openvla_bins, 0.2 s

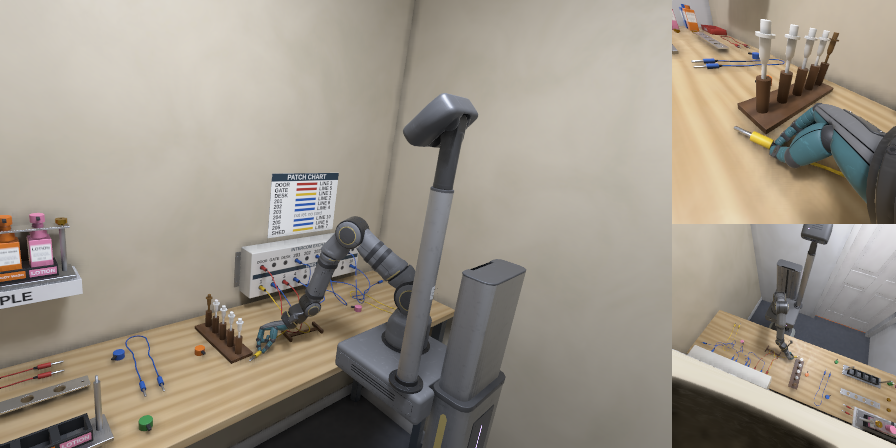R -247 419 1276, -31 90 -30, -92 -20 34, 0, tips 14 32 104, 14 46 104, 6 37 54. Base. Camera 777, 11 -96 -26

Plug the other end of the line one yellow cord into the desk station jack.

136 128 132 128 128 128 0 128 128 128 128 128 128 128 128 128 128 128 128
